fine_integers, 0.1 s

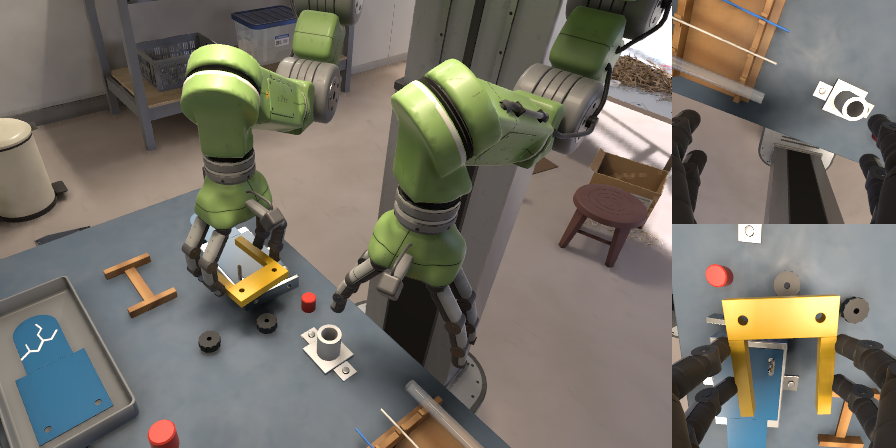R 407 -39 902, 0 1 -100, 100 -3 0, 77, tips 19 -47 147, 18 46 147, -18 46 147, -18 -47 147. L 360 199 943, 0 0 -100, 23 -97 0, 126, tips 18 74 147, 18 -74 147, -18 -74 147, -18 74 147. Base. Camera 705 375 1377, -60 -50 -62, -67 74 5
40725,-3923,90161,-22584,-21813,-133,7711,1861,-4708,14691,1842,4603,14706,-1842,4635,14709,-1842,-4652,14668,35990,19857,94283,31185,3626,-34,12610,1843,7400,14657,1842,-7407,14654,-1842,-7407,14654,-1842,7408,14653,0,0,0

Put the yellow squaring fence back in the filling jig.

37636,-7708,90058,-23380,-21041,-8,6225,1862,-3802,14644,1842,2987,14604,-1842,3009,14610,-1842,-2955,14543,35977,19853,94296,31203,3626,-20,12610,1843,7401,14657,1842,-7408,14654,-1842,-7407,14654,-1842,7408,14653,-2,2,0
